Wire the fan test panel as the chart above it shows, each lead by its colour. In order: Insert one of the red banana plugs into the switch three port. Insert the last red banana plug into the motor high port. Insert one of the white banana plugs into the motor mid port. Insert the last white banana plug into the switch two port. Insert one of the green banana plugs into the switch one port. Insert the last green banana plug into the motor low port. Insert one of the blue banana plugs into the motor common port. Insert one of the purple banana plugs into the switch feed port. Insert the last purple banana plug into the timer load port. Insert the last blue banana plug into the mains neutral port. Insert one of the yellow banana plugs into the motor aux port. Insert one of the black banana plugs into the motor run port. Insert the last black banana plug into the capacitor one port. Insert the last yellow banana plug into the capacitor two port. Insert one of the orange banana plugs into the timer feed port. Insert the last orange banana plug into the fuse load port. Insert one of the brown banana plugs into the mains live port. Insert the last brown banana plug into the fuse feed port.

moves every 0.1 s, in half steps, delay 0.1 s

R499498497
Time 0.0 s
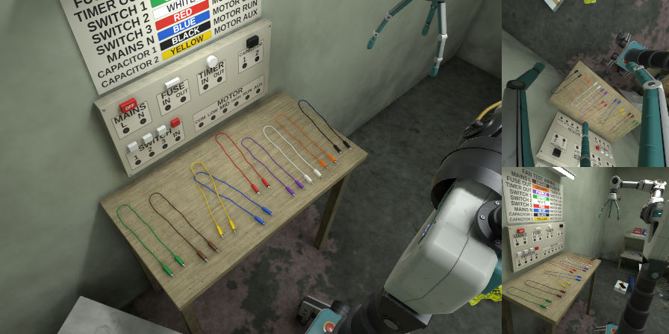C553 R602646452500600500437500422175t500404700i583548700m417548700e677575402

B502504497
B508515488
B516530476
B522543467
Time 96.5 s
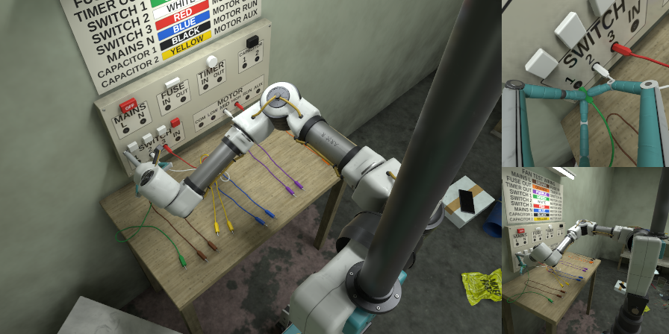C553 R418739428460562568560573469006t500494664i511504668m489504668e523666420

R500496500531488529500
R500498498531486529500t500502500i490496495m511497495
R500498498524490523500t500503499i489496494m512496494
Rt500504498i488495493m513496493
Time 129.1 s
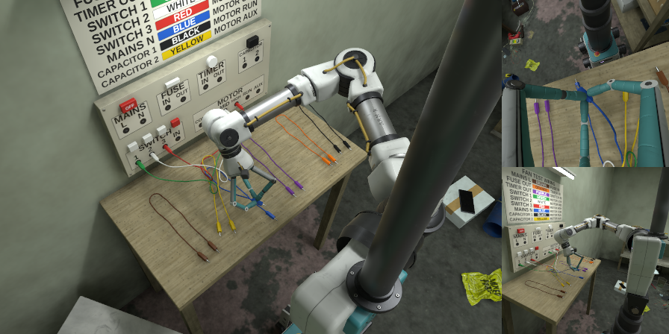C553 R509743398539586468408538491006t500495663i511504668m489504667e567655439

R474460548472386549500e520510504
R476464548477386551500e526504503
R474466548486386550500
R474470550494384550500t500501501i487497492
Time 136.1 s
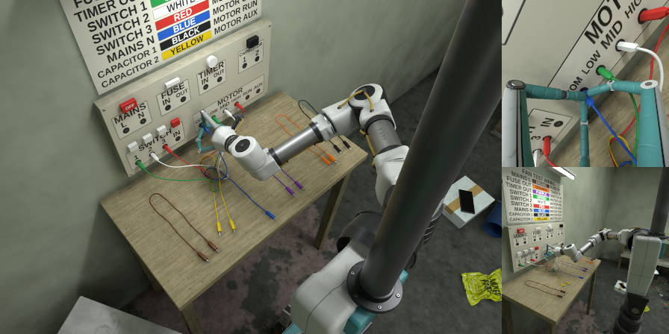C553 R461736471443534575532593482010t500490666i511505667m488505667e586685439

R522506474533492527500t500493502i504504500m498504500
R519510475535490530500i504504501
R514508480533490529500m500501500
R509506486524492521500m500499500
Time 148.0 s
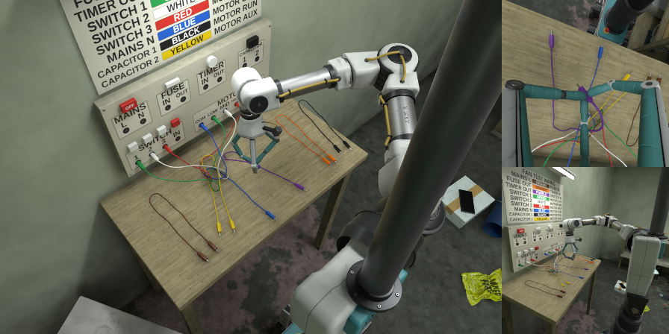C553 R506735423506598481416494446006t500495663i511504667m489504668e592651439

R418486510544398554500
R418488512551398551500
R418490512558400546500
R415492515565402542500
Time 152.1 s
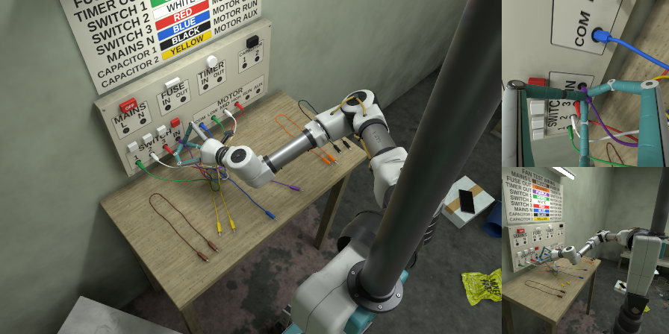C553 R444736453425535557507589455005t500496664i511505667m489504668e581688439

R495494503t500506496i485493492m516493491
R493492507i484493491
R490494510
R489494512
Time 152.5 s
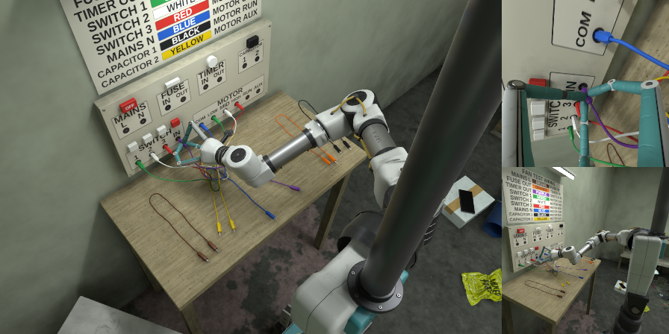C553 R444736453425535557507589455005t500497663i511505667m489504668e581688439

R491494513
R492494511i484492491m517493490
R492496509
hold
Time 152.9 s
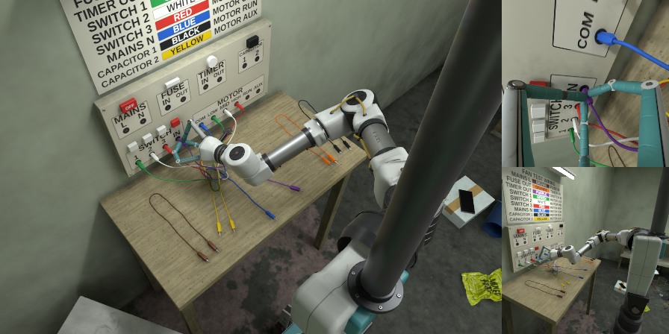C553 R443736454425535557507589455005t500498662i511505667m489504668e580688439

hold
hold
hold
R495496503
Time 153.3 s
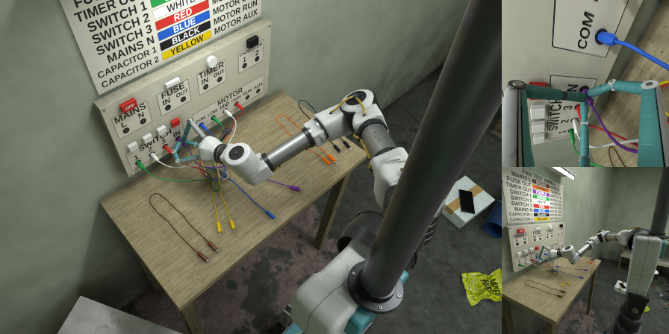C553 R443736455425535557507589455004t500498661i511505667m489504668e580688439

hold
R498496502t500501501i486493493m514494492
R500496498t500494504i494498497m506499496
R506496493507506506500t500487506i501502500m499503499
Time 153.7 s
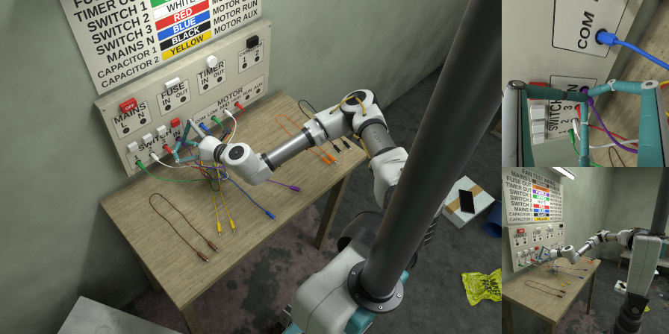C553 R443736455425535557507589455005t500497662i511505668m489504668e580688439

R509498487516512513500t500487505i503503500m497504499e487528493
R513502478522518521500t500492502i504504500m497505499
R515504475528520524500m497504500
R513504476529522526500i501501500m498504501
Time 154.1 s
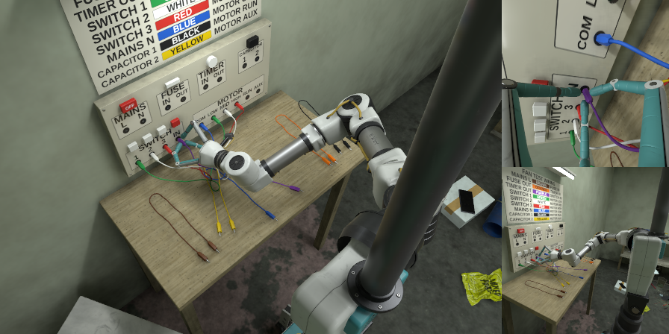C553 R444735454428523565496593463019t500484667i515509667m486507666e577693437

R510504480529522526500
R508502483524516523500i499499500m498503501
R504500489515510515500
Rm499502501
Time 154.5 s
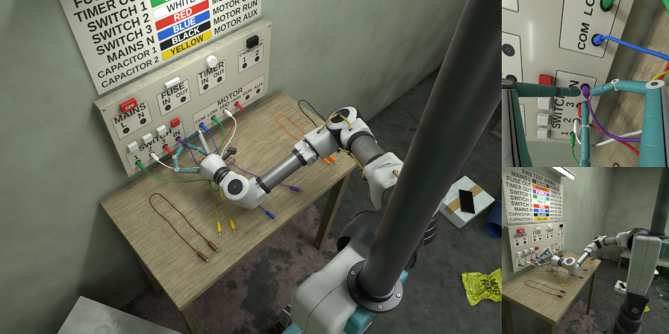C553 R446735452432505573481595476020t500484667i514508667m485509667e572702434

R501498496
hold
hold
hold
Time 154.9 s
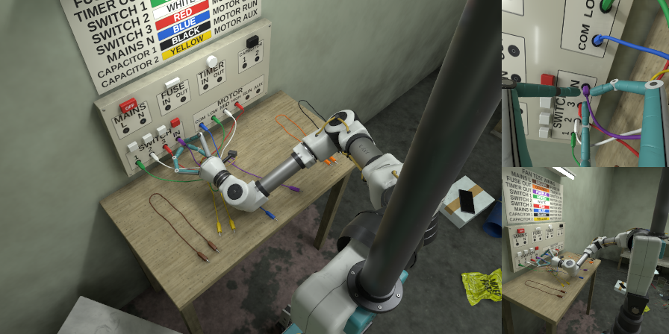C553 R446735452433503574480595477020t500484667i514508667m485509668e572703434

Rm500500501
Rt500504500i497498500m503498500
R498500498t500505500i496498500m504497500
Rt500505500i496498500m504497500
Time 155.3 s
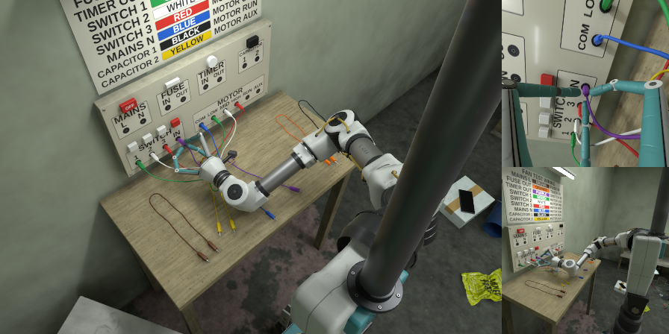C553 R446735452433503574480595477014t500487667i512507667m488508668e572703434

Rt500505500i496498500m504497500
Rt500505500i496497500m504497500
R498498500t500505500i496497500m504498500
R495498503t500505500i500500501m504498500
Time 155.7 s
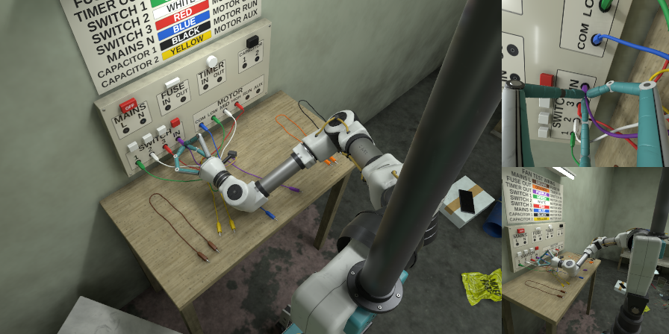C553 R446735452433503574480595477004t500493668i508504668m492504668e572703434

R493498507t500499500i501500500m505498500
R491498513t500502499i497498499m502499499
R490496520t500504497i493496496m505497496
R489496522m505497497
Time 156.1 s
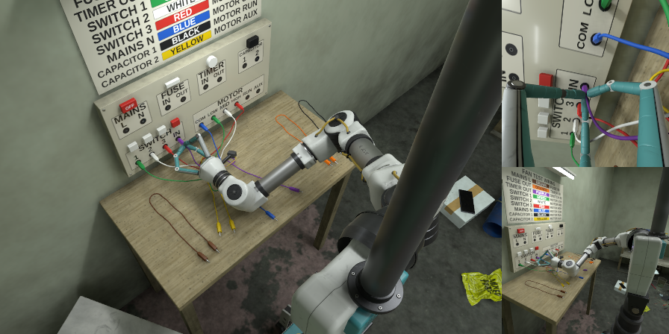C553 R446735452433504574480595477004t500494667i509505668m493505667e571703434

R485492522
R484494519
R482496517
R487498512
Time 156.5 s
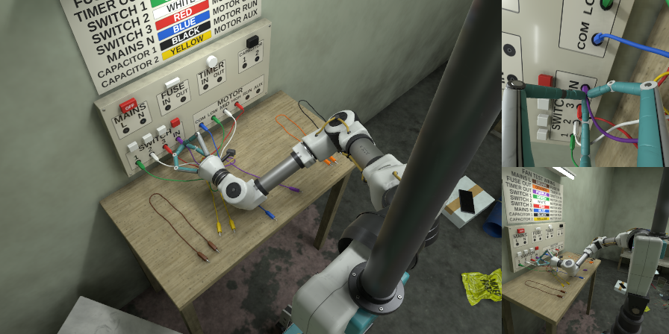C553 R445735453432504574480595477004t500494666i509506667m493505666e571703434

R489500512
R491500514
hold
hold
R496500509t500504499i494496498
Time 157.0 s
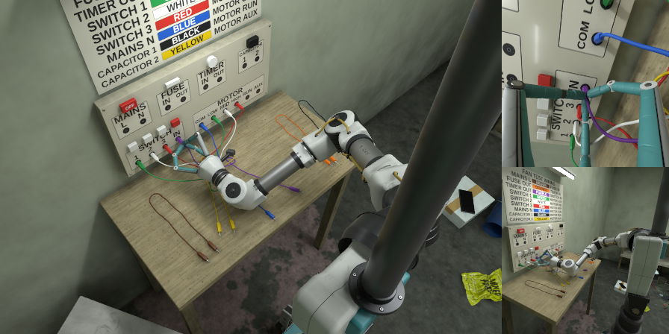C553 R445735453432503574480595477004t500494666i509505667m492505666e571703434

R499500506t500497501i499499500m500499500
R501500504t500489502i506503501m492504501
R502500502t500484502i510506501m488507501
R503498496t500487501i510506500m488507501
R506494491t500494500m491506501
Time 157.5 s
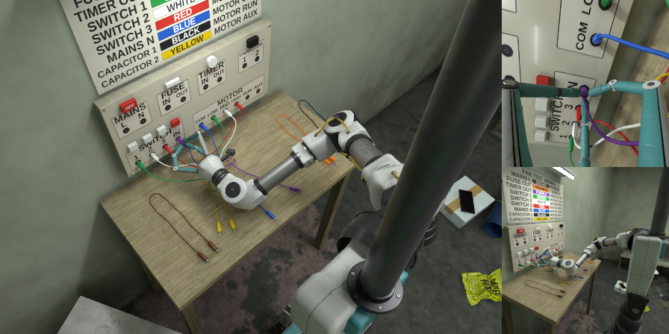C553 R445736454433504574480595477024t500480668i516509668m484509667e571703434

R521486478495500497500i502501500m494504501e517486508
R540474463484498491500m496503501e540472514
R574460450462494476500e582438527
R599454445438488463500m502499500e618408530
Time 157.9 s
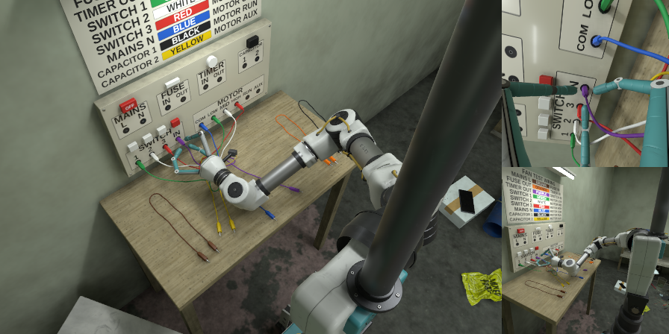C553 R447735452432506573482595475035t500477668i519511667m478513667e573702434

R611452447426484452500m503498500e635382528
R610460451421484449500e631372518
R605468456419488449500
R597476463418494451500
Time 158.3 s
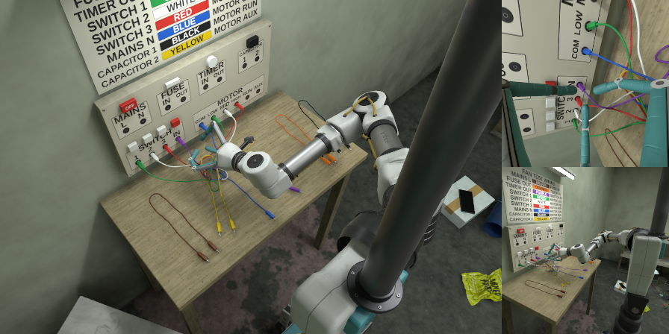C553 R463731444434544561503583444033t500477668i520511668m480512668e591686439

R594482468416502452500
R592488472409518455500
R591492476405534454500
R589494475406552452500
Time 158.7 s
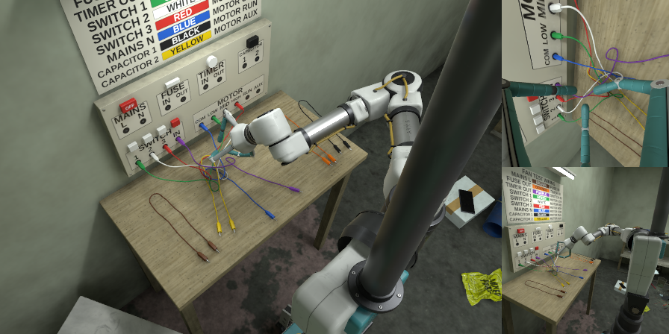C553 R481730438452583529519542411033t500477668i520511668m480511668e604667438

R586496477412562449500e485450501
R582500476421572447500e475462503
R580504479432580441500e466472505
R577508483443586437500e460480506
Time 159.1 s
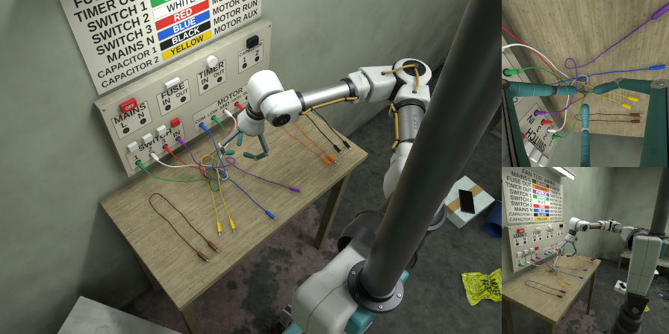C553 R494732434476597501497500400033t500477668i520511668m480511668e603661438

R577512485454590434500e454488507
R574514488465592432500e456488505
R574518488476592430500
R571520490486594428500
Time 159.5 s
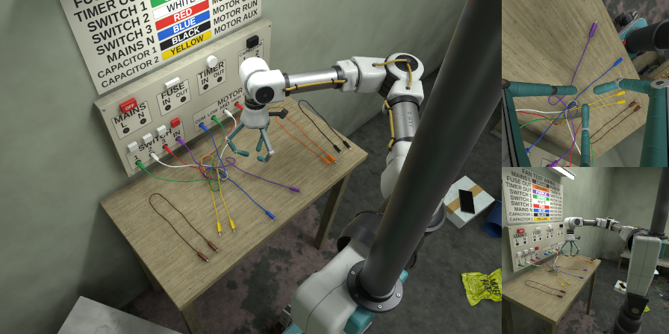C553 R510734430507597475443484420033t500477668i520511668m480511668e595658439

R571524490494594427500
R571526492504596429500e485496501
R571528492514598433500e498496500
R573530490523600439500e523494497
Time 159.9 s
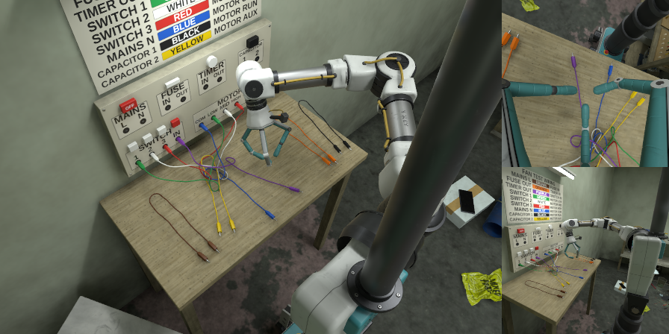C553 R522737428527589463409510459033t500477668i520511668m480511668e592657440

R573534490532602443500e536496495
R571540490535602448500e548502494
R567546491539602451500e546504493
R562556494538600453500e546510493
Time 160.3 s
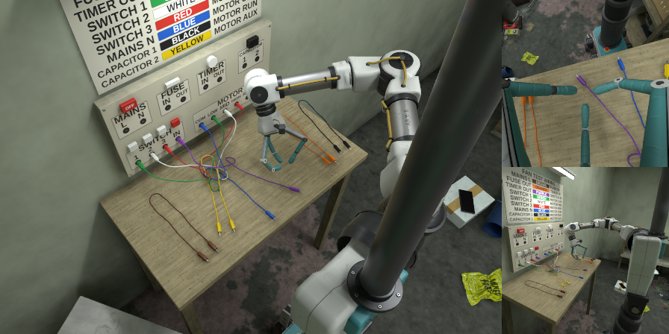C553 R534743427532586460410540514033t500477668i520511668m480511668e599657439

R556564495535594456500e534512495
R539566498528574465500
R527564499519552475500
R513548498511530486500
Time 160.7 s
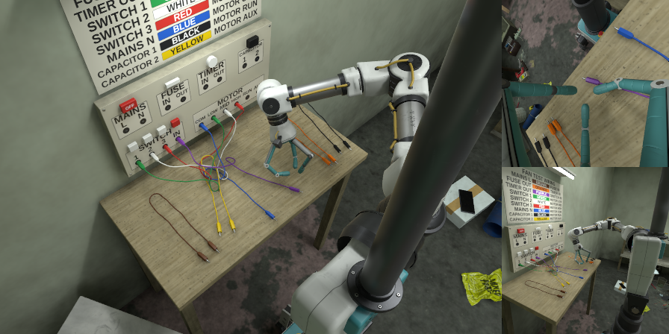C553 R542753427532586460438551559033t500477668i520511668m480511668e603658438

R506528499
R503512496
R500502498502502498500
hold
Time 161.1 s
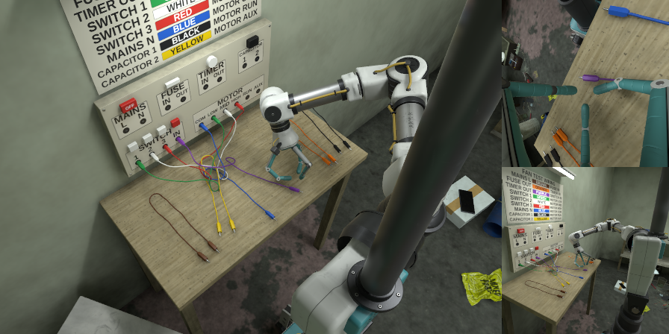C553 R543758427532586460447552567033t500477668i520511668m480511668e603660438

hold
hold
R496498491502490502500
R491498486502478502500
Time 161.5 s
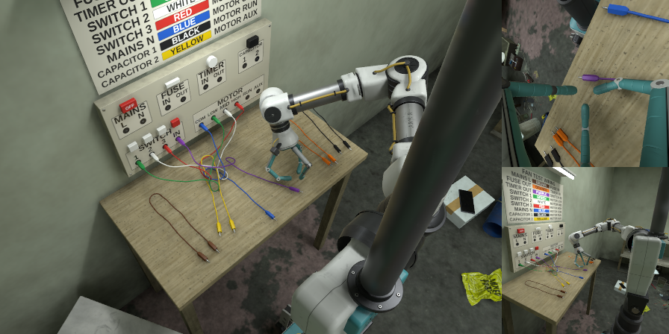C553 R543758427533586460447552567033t500477668i520511668m480511668e602660438

R484496478504460503500
R482496476502448502500
R480496476502440500500
R482498476500440500500e442496506
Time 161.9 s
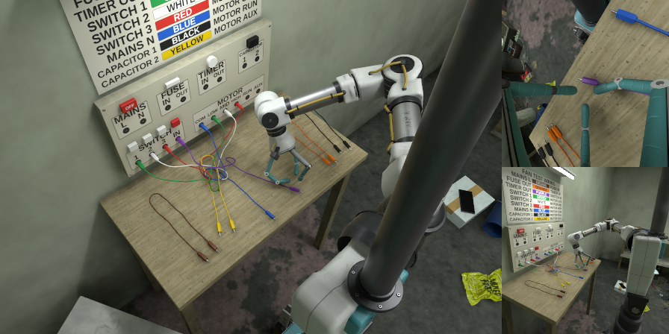C553 R542758425538586467436550558033t500477668i520511668m480511668e599659439

R482498478500448498500
R486498479498460498500
R491498486498474498500
R494498491
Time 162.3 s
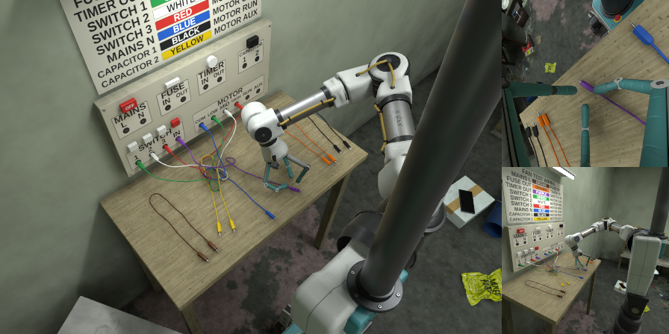C553 R539758423546586479422551537033t500477668i520511668m480511668e590658440

hold
R499498496500498500500
hold
hold
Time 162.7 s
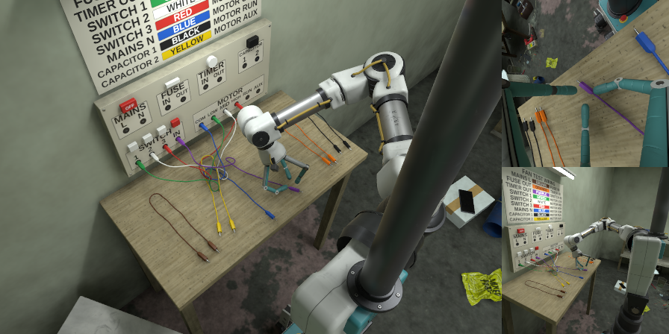C553 R539758422548586481420552532033t500477668i520511668m480511668e588658440

hold
R510512492t500503500i497499500m502499500
R519524488500498500500t500505500i496498500m504498500
R523534486t500505500i496498500m504498500
R521534488t500505500i496497500m504498500
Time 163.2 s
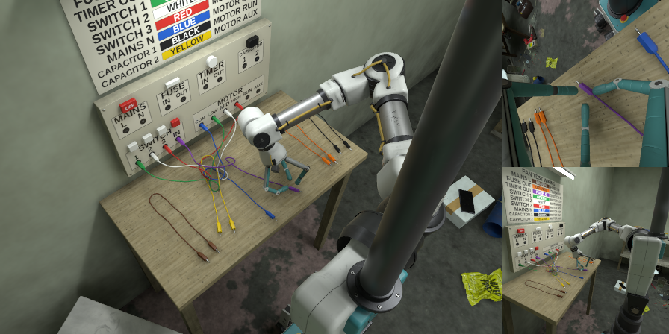C553 R540760421548586481420552531026t500481668i516510667m483510667e589660440

R514526493t500505500i496497500m504497500
R507520493t500505500i496497500m504497500
R503512496t500505500i496498500m504497500
Rt500505500i496498500m504498500
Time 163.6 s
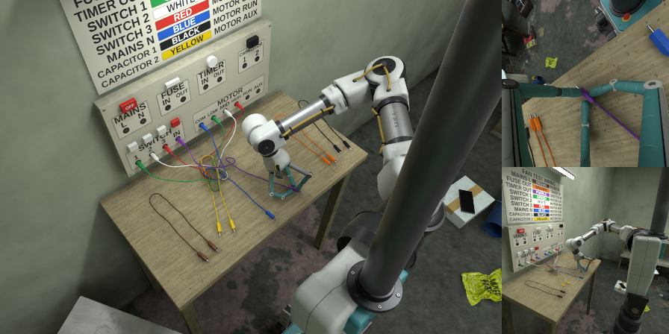C553 R543765420548586481420552531014t500487667i512506667m488506667e590662440

R500506498t500501500i499500500m501500500
Rt500504497i496498497m504499497
Ri495498497m505498497
Rm504499498
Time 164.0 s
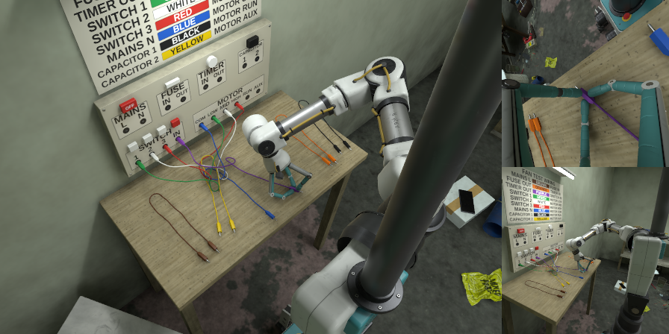C553 R543765420548586482420551531012t500488666i511505667m489505667e590662440

Rt500503500
R501502496
R500498498
R500490498
R500480498
R500468498t500501501m505499498
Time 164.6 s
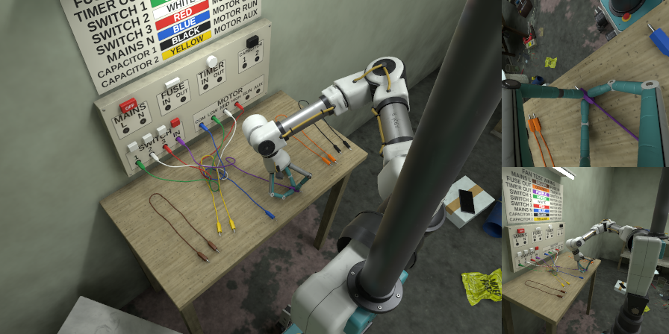C553 R543764421548586481420552531009t500491666i511505667m489505667e590662440

R501460496t500501499m505498497e507480497
R499458496t500502499i494498497m506498497e507476497
R499466496t500503498i493498496
Ri492497496m507497496
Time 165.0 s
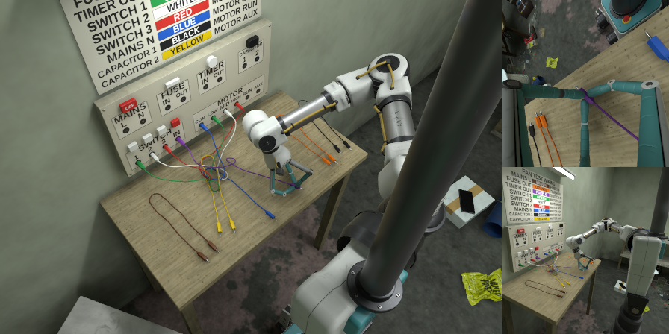C553 R542759420548586482420551531008t500492665i511505667m489505667e591658440

Rm508497496
Rt500502499i491497495m510497495
Rt500502499i490497494
hold
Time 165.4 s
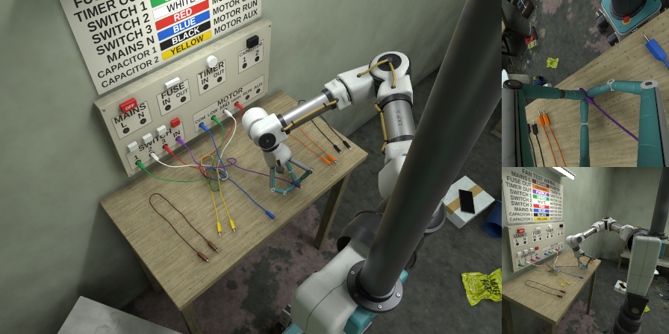C553 R543758420548586482420552531007t500493664i510504667m489505667e592658440

R500492498500498500500m511497494
R498470502498494502500t500501500
R491440506491484504500i489497494
R476406520478462510500
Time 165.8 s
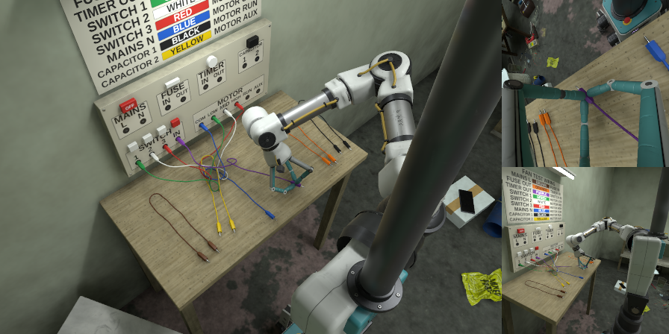C553 R542754421548586482419551528007t500493664i510504667m489504667e592657440

R463382531464434515500
R450376543458412524500i489498494e497460495
R445380548459398532500
R443390552469392543500t500500501m512498494
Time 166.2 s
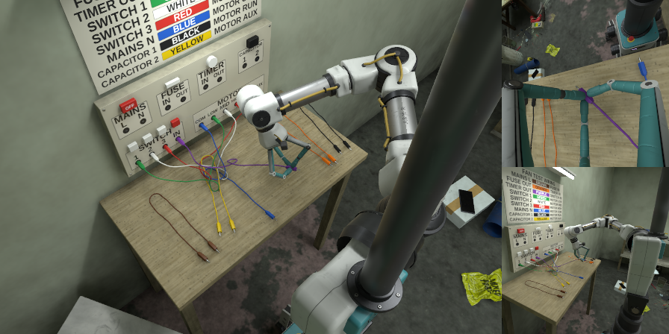C553 R535737427545588483411543485007t500494664i510504667m489505667e592651439

R445400552478390549500
R446410552489388553500i488498493e557488489
R446416552499388555500e562492488
R444422554512388553500
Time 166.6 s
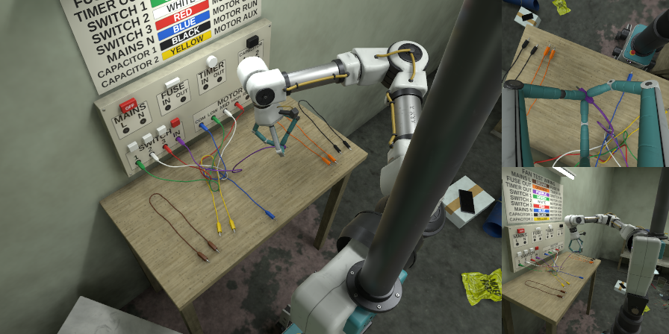C553 R526723436526597496428516432007t500493664i510504667m489505667e599648437

R442428554522388551500
R442434555533390550500t500500501i488499493
R441438559542392545500
R438442563553394541500m512498494e577530481
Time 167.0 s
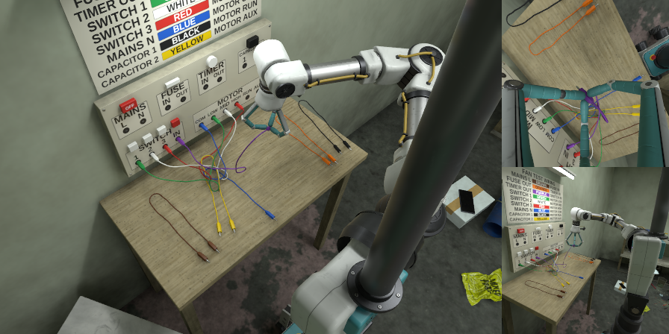C553 R514713447495599516474514404007t500493665i510505667m489505667e609650435

R433446568561398539500e580534480
R426452573572402537500
R420458582579410534500
R409468594577428532500
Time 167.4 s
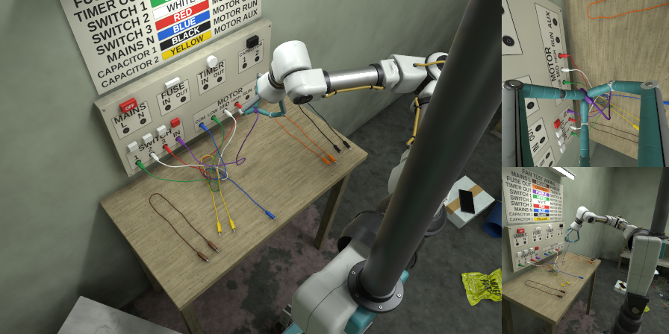C553 R503706458466587534514541410008t500493665i510505667m489505667e617654433

R404480601569446530500m512498493
R412492590550466525500
R430502573t500500501e475516511
R454504548e478506510
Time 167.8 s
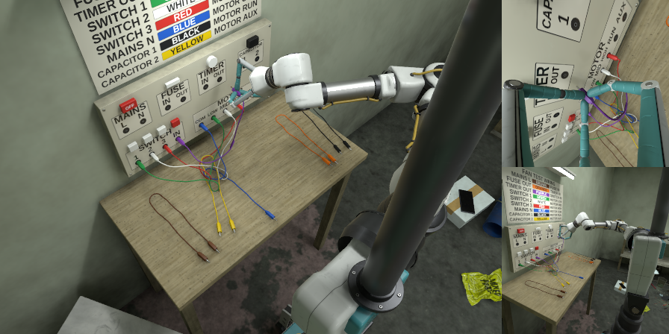C553 R486701476441565548529572437008t500493665i510505667m489505667e620662433

R472502527
hold
hold
hold
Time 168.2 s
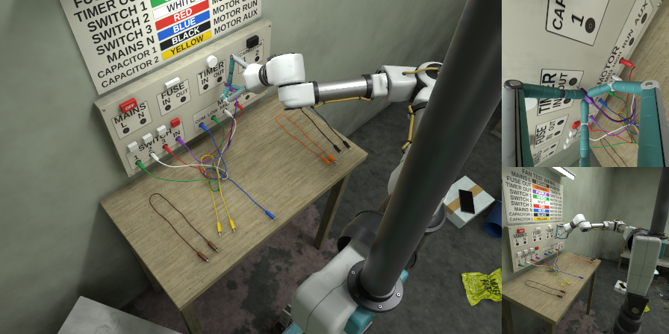C553 R483702479440563549528574439008t500492666i510505667m489505667e617661434

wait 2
Rm512499493
R496498501
R487500512
R482500517m512498494
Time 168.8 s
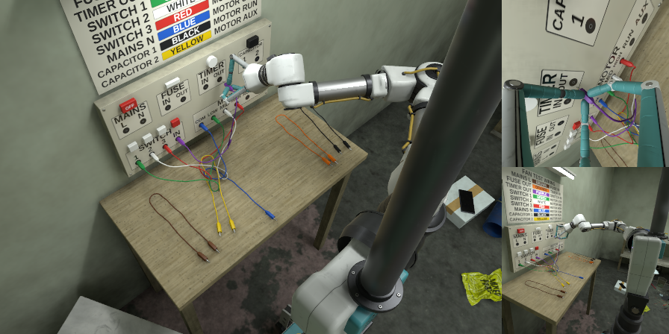C553 R482702480440563549528574439008t500492666i510505667m489506666e617661435

R481502514
R484500509
hold
Ri488499493
